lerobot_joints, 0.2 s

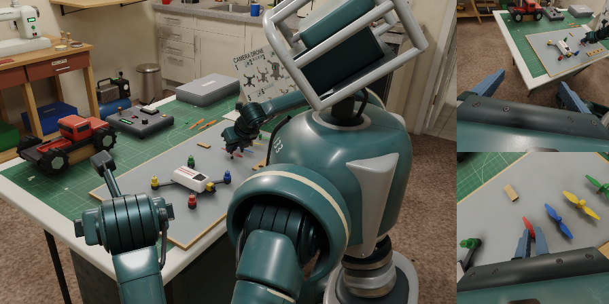R joints 75 78 -90 129 -139 80 92, 431 -377 55, 49 -33 -81, -55 -83 1, 11. L joints -8 57 58 143 -72 90 -2, 303 282 268, 59 -56 -58, -69 -72 -1, 110. Torso joints 325. Base. Camera -73 654 674, 39 -78 -48, -89 -45 1
{"right_j1.pos": 74.8, "right_j2.pos": 77.9, "right_j3.pos": -90.1, "right_j4.pos": 128.8, "right_j5.pos": -138.7, "right_j6.pos": 79.7, "right_j7.pos": 91.7, "right_grip.pos": 10, "left_j1.pos": -8.2, "left_j2.pos": 56.8, "left_j3.pos": 57.6, "left_j4.pos": 143.0, "left_j5.pos": -71.5, "left_j6.pos": 89.6, "left_j7.pos": -1.9, "left_grip.pos": 100, "t1.pos": 324.8, "forward.pos": 0.0, "left.pos": 0.0, "turn_left.pos": 0.0}

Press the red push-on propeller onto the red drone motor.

{"right_j1.pos": 79.6, "right_j2.pos": 78.8, "right_j3.pos": -92.5, "right_j4.pos": 130.9, "right_j5.pos": -136.4, "right_j6.pos": 78.5, "right_j7.pos": 87.7, "right_grip.pos": 0, "left_j1.pos": -8.2, "left_j2.pos": 56.8, "left_j3.pos": 57.5, "left_j4.pos": 142.9, "left_j5.pos": -71.5, "left_j6.pos": 89.6, "left_j7.pos": -1.9, "left_grip.pos": 100, "t1.pos": 324.9, "forward.pos": -0.2, "left.pos": 0.1, "turn_left.pos": 0.0}
